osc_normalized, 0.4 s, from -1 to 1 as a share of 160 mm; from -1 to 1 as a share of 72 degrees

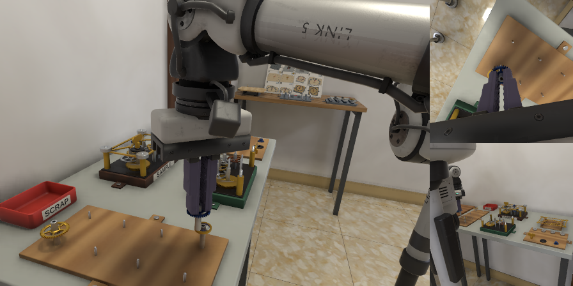R 568 222 106, 0 0 -100, 71 71 0, 8. Base. Camera 470 513 294, 25 -91 -33, -96 -29 6

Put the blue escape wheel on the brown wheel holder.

[0.008, 0.205, -0.111, 0.000, 0.000, 0.000, 0.89, 0.000, 0.000, 0.000]
